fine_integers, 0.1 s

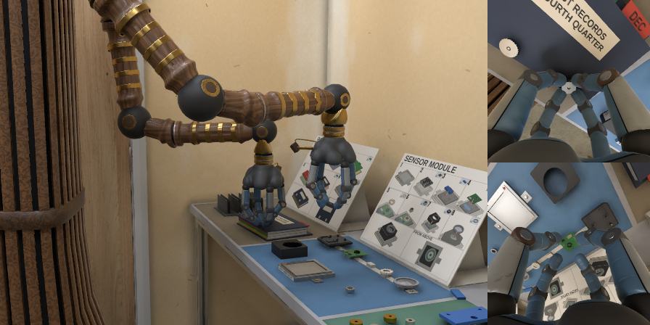R 720 -88 159, -1 1 -100, 92 39 0, 40, tips 0 -30 179, 30 0 179, 0 29 178, -30 0 179. L 543 110 52, 0 1 -100, 96 27 0, 20, tips 0 20 177, 19 0 177, 0 -20 177, -20 0 178. Base. Camera 419 -1686 525, 3 99 -16, 100 -3 0
71965,-8838,15904,-17218,-26118,-103,3952,0,-2997,17914,3008,-9,17873,1,2915,17844,-2967,-2,17912,54265,11029,5186,-18907,-25026,-75,2022,0,1997,17721,1947,32,17741,-6,-1985,17742,-2022,-34,17759,0,0,0

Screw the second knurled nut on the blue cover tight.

71948,-8813,15923,-17222,-26125,-88,4003,0,-2991,17916,3055,-9,17905,0,2951,17859,-2927,-2,17914,54291,11011,5516,-16181,-26851,-59,2231,0,2197,17721,2147,32,17741,-6,-2085,17742,-2122,-34,17759,-3,-2,0
